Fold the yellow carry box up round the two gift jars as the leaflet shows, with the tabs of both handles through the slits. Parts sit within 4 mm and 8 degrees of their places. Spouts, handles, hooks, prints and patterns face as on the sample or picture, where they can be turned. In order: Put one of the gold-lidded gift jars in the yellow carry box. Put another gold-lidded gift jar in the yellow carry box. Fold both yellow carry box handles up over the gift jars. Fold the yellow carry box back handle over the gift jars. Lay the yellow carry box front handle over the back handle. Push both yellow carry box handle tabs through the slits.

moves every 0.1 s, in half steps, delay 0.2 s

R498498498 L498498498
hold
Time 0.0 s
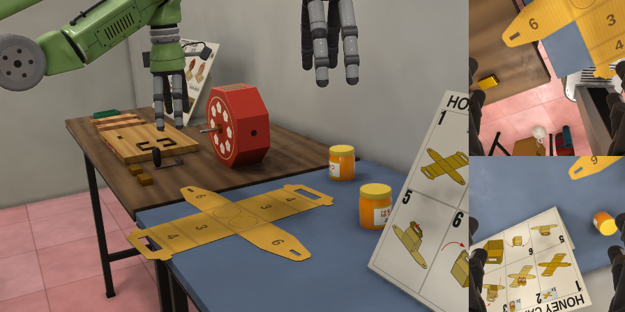C517 R530528435500600500500500600126t518426647i518574647m482574647r482426647e459483409 L464560525500600500500500400126t518574647i518426647m482426647r482574647e400523488

hold
R496500496
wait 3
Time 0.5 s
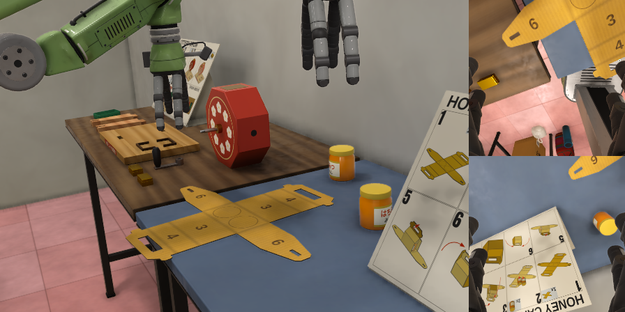C517 R530528435500600500500500600126t518426647i518574647m482574647r482426647e459483409 L464560525500600500500500400126t518574647i518426647m482426647r482574647e401523488

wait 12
B503500504
B509500515
B518501529
B528501543
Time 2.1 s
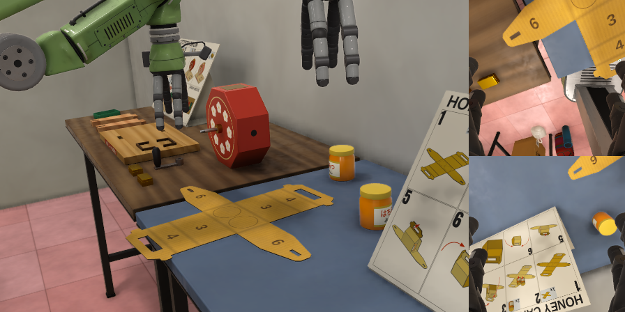C517 R530527436500600500499500600126t518426647i518574647m482574647r482426647e460483409 L463560526500600500501500400126t518574647i518426647m482426647r482574647e401523488

B536502554
B541503564
B544503570
B546503574
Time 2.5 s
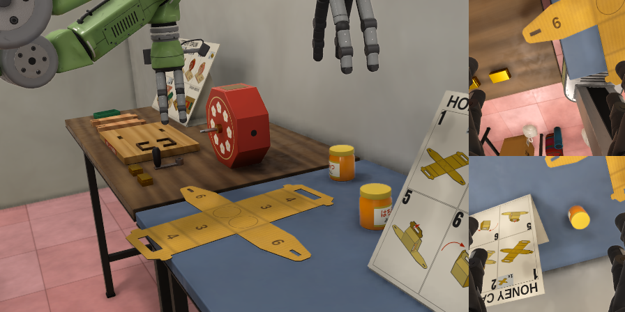C517 R541528459500600500485500599126t518426647i518574647m482574647r482426647e473483421 L462560539500600500515500401126t518574647i518426647m482426647r482574647e405523493

B547504573
B545504571
B541503565
B535502555
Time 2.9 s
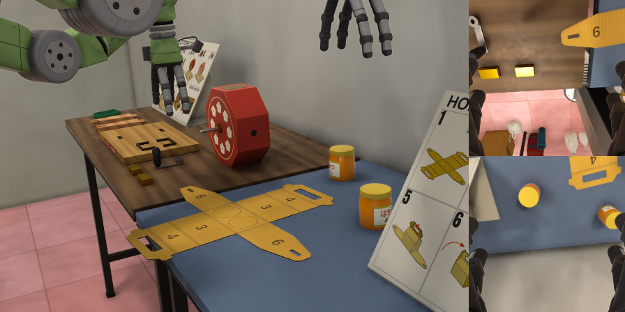C517 R551528498500600500464500593126t518426647i518574647m482574647r482426647e492483445 L457560559500600500536500407126t518574647i518426647m482426647r482574647e410523501

B528501544
B519501531
B510500518
hold
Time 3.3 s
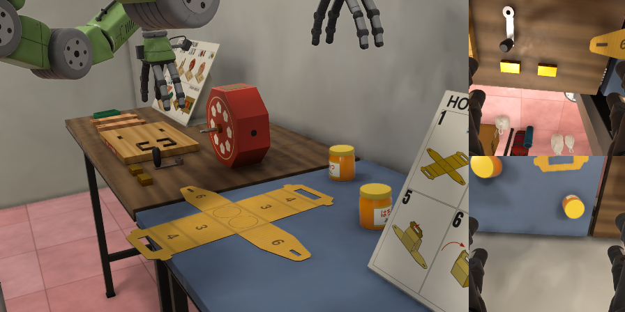C517 R553528528500600499450500587126t518426647i518574647m482574647r482426647e504483468 L451560573500600500550500413126t518574647i518426647m482426647r482574647e414523508

hold
hold
hold
hold
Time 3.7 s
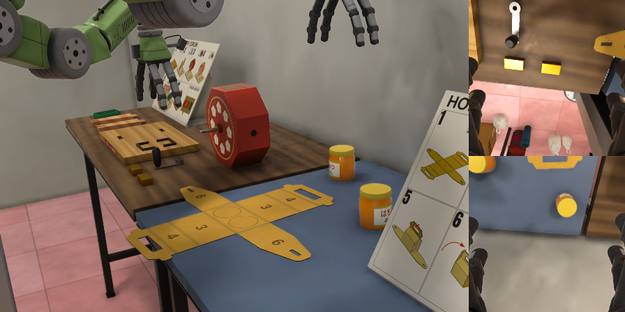C517 R552527530500600500448500586126t518426647i518574647m482574647r482426647e505483472 L449560573500600500552500414126t518574647i518426647m482426647r482574647e414523509

hold
hold
hold
hold
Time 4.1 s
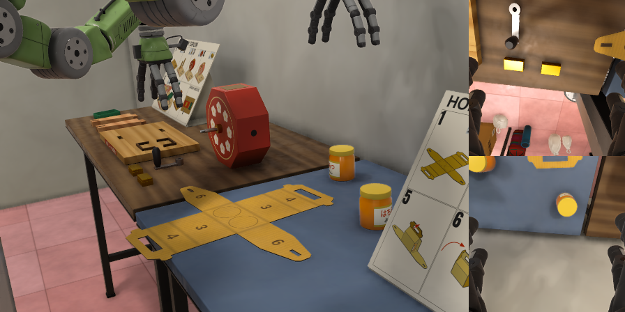C517 R552528531500600500448500586126t518426647i518574647m482574647r482426647e505483472 L449560574500600500552500414126t518574647i518426647m482426647r482574647e414523510

R499502490500492500500t500505500i500495500m500495500r500505500 L505500489500512500500t500494500i500506500m500506500r500494500
R501510488500482500500t500511500i500489500m500489500r500511500 L514504482500526500500t500489500i500511500m500511500r500489500
R502520480500468500500t500512500i500489500m500489500r500511500 L529508470502550498500t500488500i500512500m500512500r500488500
R503530473500454500500t500510499i500489499m500489499r500511499 L541510457502574498500t500491500i500511500m500511500r500489500
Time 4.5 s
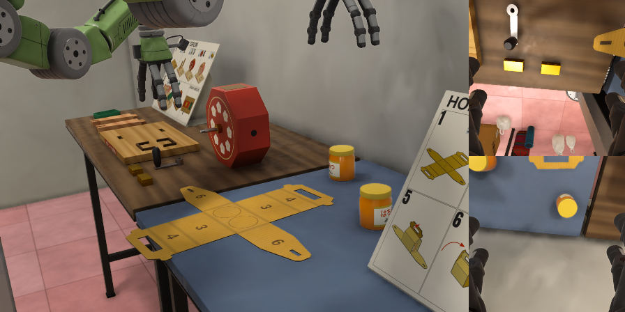C517 R552528530500600500445500583126t518429647i518571647m482571647r482429647e505483471 L450560573500600500546500411125t518571647i518429647m482429647r482571647e414523509

R502536468500444500500t500507500i500489500m500489500r500511500e497538478 L548514448502588498500t500494500i500511500m500511500r500489500e501510492
R502538464500438500500t500505500i500489500m500489500r500511500 L552514444502594498500t500495500i500511500m500511500r500489500
R502538464500438500500t500505500i500488500m500488500r500512500e495540476 L552514444504596496500t500495500i500511500m500511500r500489500e501508494
R502538466500438500500t500506500i500489500m500489500r500510500 L552514446504598496500t500493500i500510500m500510500r500490500
